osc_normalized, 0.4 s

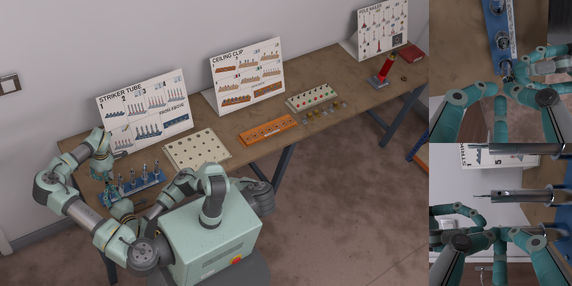R 494 141 108, 100 0 0, -1 50 -87, 0, tips 0 -7 146, 5 3 147, -6 3 146. L 532 152 147, 0 0 -100, -93 -37 0, 10, tips 0 13 146, 11 -6 146, -11 -6 147. Base. Camera -476 455 1687, 48 -40 -78, -52 -85 11

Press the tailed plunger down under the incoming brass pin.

[-0.080, -0.006, -0.004, -0.001, 0.008, 0.000, 0.91, 0.000, -0.128, 0.047, 0.151, 0.085, 0.072, -0.137, 0.079, 0.068, 0.001, -0.063, 0.160, 0.000, 0.000, 0.000, 0.86, 0.000, 0.000, 0.000, 0.000, 0.000, 0.000, 0.000, 0.000, 0.000, 0.000, 0.000, 0.000]
